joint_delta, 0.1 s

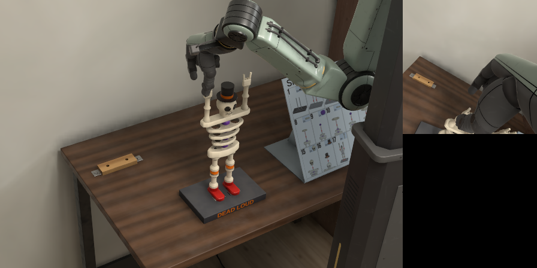R joints -90 2 129 -46 -115 56, 212 377 389, 7 2 -100, 99 15 7, 29, tips 19 24 149, 20 90 150, 8 53 85, -13 49 79. Torso joints 827. Base. Camera -1049 777 1216, 76 -25 -60, -28 -96 3

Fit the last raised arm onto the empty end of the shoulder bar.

R531486551549534415502t500499500i500501500m500499505r500500500
